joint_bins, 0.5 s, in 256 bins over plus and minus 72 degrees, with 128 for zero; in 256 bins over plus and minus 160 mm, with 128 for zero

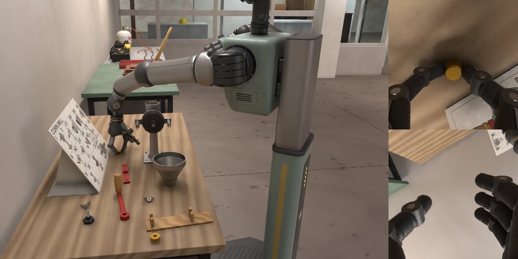R joints 122 111 -93 124 -60 25 17, 462 -404 416, 68 53 -51, -38 84 38, 50, tips 0 -35 145, 23 33 146, 0 33 147, -23 33 147. L joints 83 -1 -125 35 -63 23 34, 670 103 18, 0 0 -100, 19 98 0, 18, tips 0 19 145, 23 -102 129, 0 -17 147, -23 -101 131. Torso joints 714. Base. Camera -348 1242 696, 44 -82 -36, -88 -47 1

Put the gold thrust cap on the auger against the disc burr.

128 128 128 128 128 128 128 101 128 128 128 128 128 128 128 128 128 128 128 128 128 128 128 128 128 128 128 1 128 120 124 128 136 135 128 141 122 128 137 135 128 128 128 128
